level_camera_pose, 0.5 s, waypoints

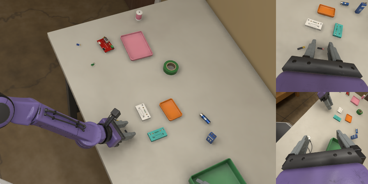R 292 1179 365, -51 62 60, 47 -38 80, 94. L 96 1300 645, 66 62 43, 55 0 -84, 41. Camera 2127, 9 85 53, 99 -10 0
R573795341449562560547462580094 L524825411566562543555500416041

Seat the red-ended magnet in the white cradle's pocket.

L524828411
